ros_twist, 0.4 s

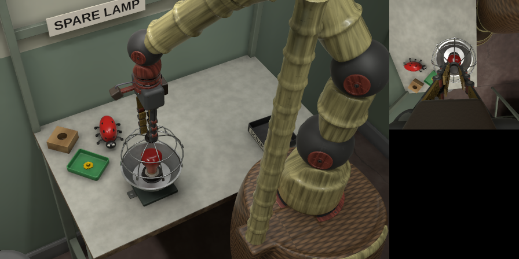R 346 302 247, 0 -2 -100, -100 0 0, 24. Camera -504 625 1241, 60 -32 -74, -43 -90 4

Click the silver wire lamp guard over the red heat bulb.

twist: {linear: {x: 0.000, y: 0.000, z: -0.057}, angular: {x: 0.00, y: 0.00, z: 0.00}}
gripper: {position: 0.014}
